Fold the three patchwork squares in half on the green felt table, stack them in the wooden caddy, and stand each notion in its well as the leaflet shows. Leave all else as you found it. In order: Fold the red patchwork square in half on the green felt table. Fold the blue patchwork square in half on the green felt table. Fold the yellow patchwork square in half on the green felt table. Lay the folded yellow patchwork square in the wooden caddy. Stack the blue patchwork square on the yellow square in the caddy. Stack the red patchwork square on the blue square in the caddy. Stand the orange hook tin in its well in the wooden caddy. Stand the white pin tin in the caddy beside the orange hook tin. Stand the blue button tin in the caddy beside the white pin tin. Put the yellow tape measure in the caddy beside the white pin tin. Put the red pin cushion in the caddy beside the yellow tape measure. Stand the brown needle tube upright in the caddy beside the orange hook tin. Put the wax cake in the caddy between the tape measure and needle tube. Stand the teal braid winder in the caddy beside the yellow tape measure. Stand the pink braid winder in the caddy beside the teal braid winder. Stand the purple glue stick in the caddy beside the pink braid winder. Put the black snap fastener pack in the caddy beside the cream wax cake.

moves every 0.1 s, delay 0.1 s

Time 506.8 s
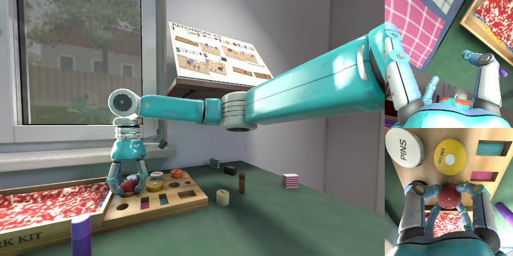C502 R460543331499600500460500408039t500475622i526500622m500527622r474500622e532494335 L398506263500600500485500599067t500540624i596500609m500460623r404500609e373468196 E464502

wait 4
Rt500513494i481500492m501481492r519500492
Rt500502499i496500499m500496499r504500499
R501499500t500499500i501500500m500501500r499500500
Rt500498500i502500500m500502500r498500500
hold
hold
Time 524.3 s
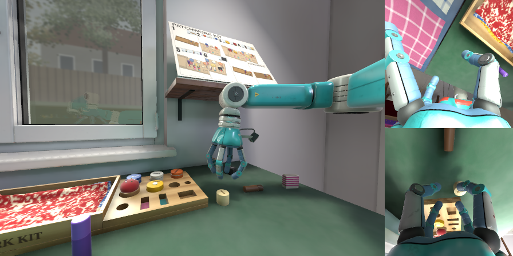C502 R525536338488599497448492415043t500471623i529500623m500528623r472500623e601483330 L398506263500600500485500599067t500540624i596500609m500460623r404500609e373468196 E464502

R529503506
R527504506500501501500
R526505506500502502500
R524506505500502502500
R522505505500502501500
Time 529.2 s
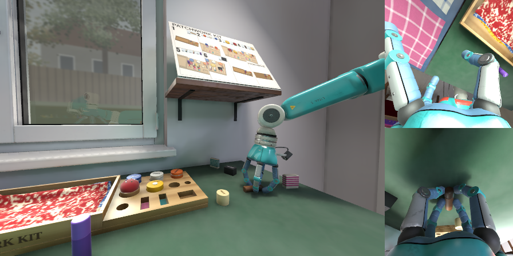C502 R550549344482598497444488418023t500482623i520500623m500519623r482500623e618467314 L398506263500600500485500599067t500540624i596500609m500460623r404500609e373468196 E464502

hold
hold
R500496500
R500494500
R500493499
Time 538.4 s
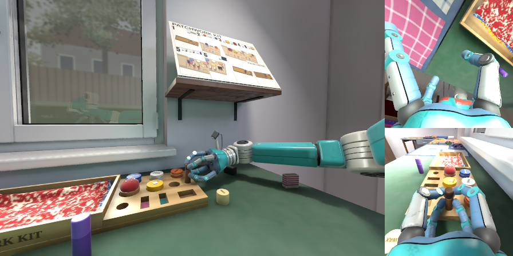C502 R500537346408518464486569571021t500484622i518500622m500518623r483500623e604518320 L398505263500600500485500599067t500540624i596500609m500460623r404500609e373468196 E464502

R501501500i483503492r519503490
Ri483503492r519503490
R500501499i483503491r519503490
R500501499i483503491r519503490
Ri483503491m500480489r519503490
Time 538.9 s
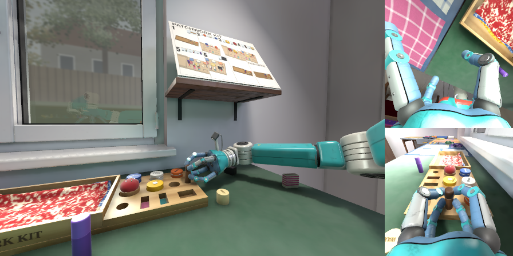C502 R500538346408518464486569571021t500484622i518500622m500518623r483500623e604518320 L398505263500600500485500599067t500540624i596500609m500460623r404500609e373468196 E464502

Ri483503491r519503490
Ri483503491r519503490
Ri483503492r519503490
Ri483503492r519503490
Ri483503492r519503490
Rt500508496i487502494m500485493r514502493
Rt500503499i495501498m500495498r505501498
Rt500499500i501500500m500501500r499500500
Rt500498500i502500500m500502500r498500500
Rt500497500i503500500m500503500r497500500
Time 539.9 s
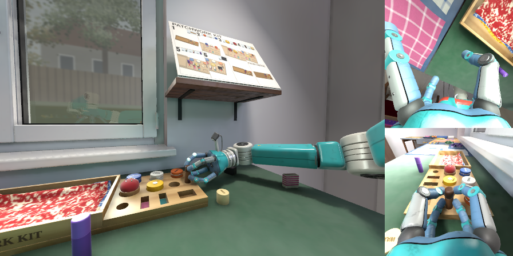C502 R500538346408518464486569571024t500482623i520500623m500519623r482500623e603519320 L398505263500600500485500599067t500540624i596500609m500460623r404500609e373468196 E464502

Rt500496500i504500500m500504500r496500500
Rt500494500i506500500m500506500r493500500
Ri504500500m500504500
Rm500503500r496500500
hold
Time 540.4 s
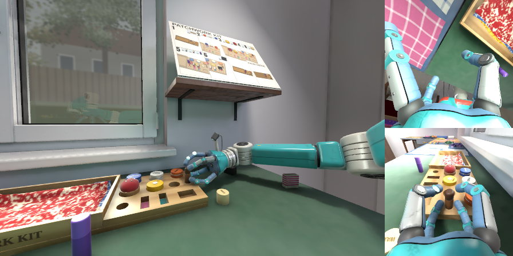C502 R500538346408518464486569571037t500475623i526500623m500525623r475500623e603519320 L398505263500600500485500599067t500540624i596500609m500460623r404500609e373468196 E464502

hold
hold
R501498499
hold
R500498500
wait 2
R503498500
R506497501e504494499
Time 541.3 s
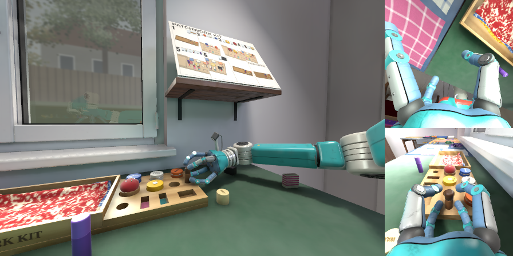C502 R500538346408518464486569571038t500475623i526500623m500526623r474500623e603518320 L398505263500600500485500599067t500540624i596500609m500460623r404500609e373468196 E464502

R509496503
R510496503
R511496503
R511495503
R511495503
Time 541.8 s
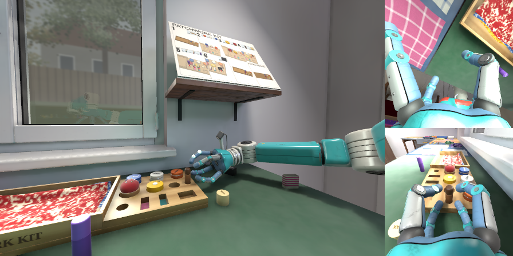C502 R505537348408518464486569571038t500475623i526500623m500526623r474500623e606516319 L398506263500600500485500599067t500540624i596500609m500460623r404500609e373468196 E464502

R511495503
R511494503
R510494503
R508495502
R506495501
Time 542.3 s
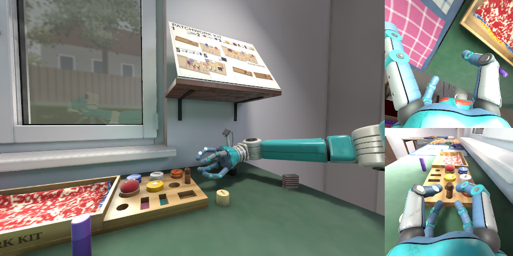C502 R510535350408518464486569571038t500475623i526500623m500526623r474500623e609514318 L398506263500600500485500599067t500540624i596500609m500460623r404500609e373468196 E464502

R504497500
hold
hold
hold
R501497499497501497500t500494500i505500500m500505500r495500500
R503497499493503493500
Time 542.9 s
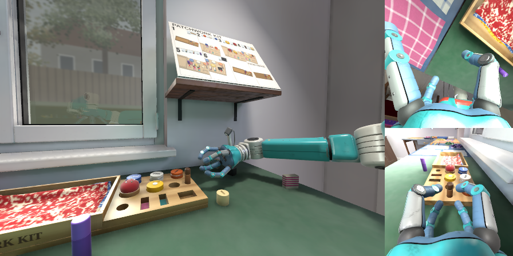C502 R511534350408518464486569571038t500475623i526500623m500526623r474500623e610514318 L398506263500600500485500599067t500540624i596500609m500460623r404500609e373468196 E464502

R503497499491503491500
R503497498491503491500
R503496498491503490500
R504496498491503490500r499500500
R504496498491504490500
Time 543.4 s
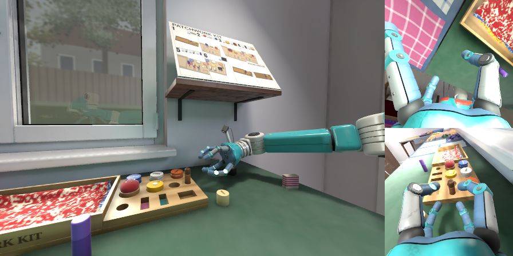C502 R513533349410527465501581559048t500469623i531500623m500531623r469500623e612506319 L398506263500600500485500599067t500540624i596500609m500460623r404500609e373468196 E464502

R504497499491505490500
R504496498491504491500
R504496498490505491500
R503496498490505490500
R503496497491505489500
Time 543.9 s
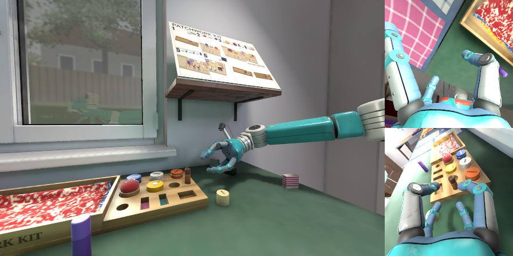C502 R515532349413537467521588543048t500469623i531500623m500531623r469500623e614497320 L398506263500600500485500599067t500540624i596500609m500460623r404500609e373468196 E464502

R504496497491506490500
R504496497490507490500
R504497497490507490500
R504497497491507490500
R504497497491507489500
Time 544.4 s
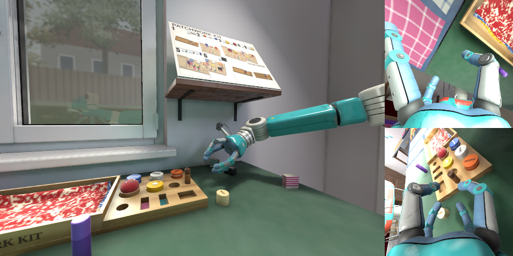C502 R516531347418548469542588523048t500469623i531500623m500531623r469500623e615488320 L398506263500600500485500599067t500540624i596500609m500460623r404500609e373468196 E464502

R504497496491508489500
R503497496491508490500
R503497496491508490500
R504497497491509489500
R503497496491510489500
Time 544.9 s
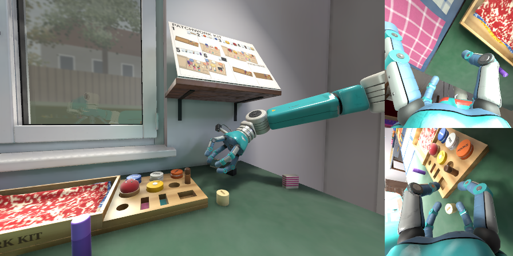C502 R518531346424559471561579500048t500469623i531500623m500531623r469500623e615481320 L398506263500600500485500599067t500540624i596500609m500460623r404500609e373468196 E464502

R503497496491510490500
R503498495492510490500
R504499495492510490500
R503498495492510490500
R503499495492511490500
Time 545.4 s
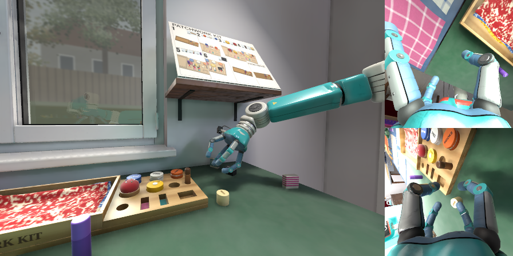C502 R520531343432568474573564476048t500469623i531500623m500531623r469500623e615475319 L398506263500600500485500599067t500540624i596500609m500460623r404500609e373468196 E464502

R503499494493512490500
R502499493493512490500
R502498493493512490500
R502498494493512490500
R502499493493512490500
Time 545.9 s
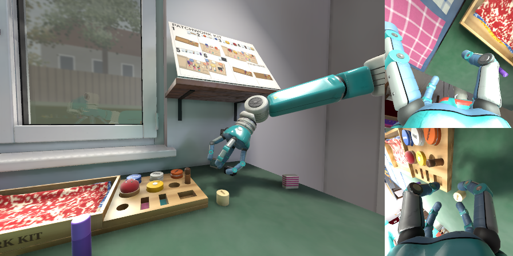C502 R521531341441577478575544452048t500469623i531500623m500531623r469500623e615472319 L398506263500600500485500599067t500540624i596500609m500460623r404500609e373468196 E464502

R502500493494513490500
R501499493494513491500
R501499493494513491500
R501500494495513491500
R501500494496513491500
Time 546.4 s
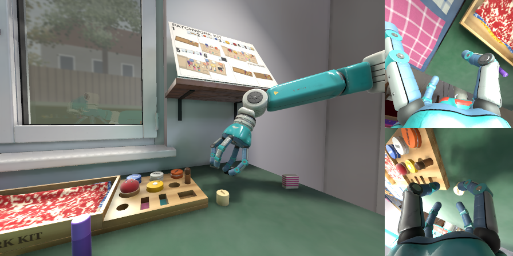C502 R522531337451585481567524430048t500469623i531500623m500531623r469500623e614470319 L398506263500600500485500599067t500540624i596500609m500460623r404500609e373468196 E464502

R500499495496514491500
R500499495496514491500
R499500496496513492500
R499500496496514492500
R499500496497514492500
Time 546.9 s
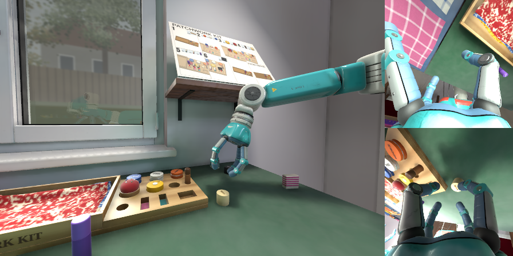C502 R523532335461591486550508414048t500469623i531500623m500531623r469500623e611471321 L398506263500600500485500599067t500540624i596500609m500460623r404500609e373468196 E464502

R499501497497514492500
R499501497498514492500
R499501497498514493500
R499502497498514493500e492500506
R499502497499513493500
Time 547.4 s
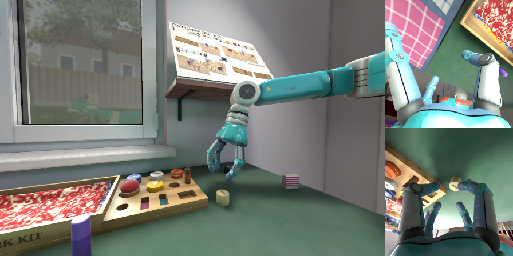C502 R522533333472595490526497403048t500469623i531500623m500531623r469500623e608473325 L398506263500600500485500599067t500540624i596500609m500460623r404500609e373468196 E464502

R499502497499513493500
R499503497499514493500
R499503497500513493500
R499502498500513494500
R499503498500513494500
